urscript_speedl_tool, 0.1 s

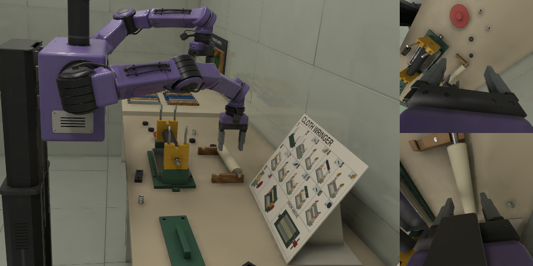R 155 525 1423, 0 100 0, 98 0 19, 64. L 24 304 1619, 0 100 0, 70 0 71, 89. Base. Camera 605, 3 32 95, 100 -8 0

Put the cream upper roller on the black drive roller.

speedl(in_tool([0.000, 0.000, 0.000, 0.00, 0.00, 0.00]), a=5) # right
rq_move(80) # right
speedl(in_tool([0.000, 0.000, 0.000, 0.00, 0.00, 0.00]), a=5) # left
rq_move(12) # left
set_base([0.000, 0.000, 0.00])
